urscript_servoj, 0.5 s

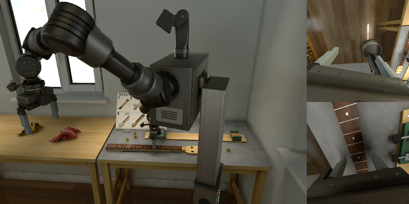R joints 55 34 -110 116 -65 -43 -31, 288 -222 854, 0 0 -100, 31 -95 0, 70. L joints -17 133 18 111 -69 36 132, 418 476 1332, 0 0 -100, 0 -100 0, 110. Torso joints 925. Base. Camera -228 969 1692, 37 -85 -38, -92 -39 -2
servoj([0.9634, 0.5932, -1.9166, 2.0195, -1.1268, -0.7470, -0.5429]) # right
rq_move(93) # right
servoj([-0.3031, 2.3153, 0.3224, 1.9416, -1.2051, 0.6199, 2.2993]) # left
rq_move(0) # left
set_torso([0.925])
set_base([0.000, 0.000, 0.0000])

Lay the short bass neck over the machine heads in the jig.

servoj([0.9100, 0.5815, -1.9394, 1.9030, -0.9947, -0.7504, -0.6943]) # right
servoj([-0.3040, 2.3144, 0.3222, 1.9422, -1.2043, 0.6183, 2.2999]) # left
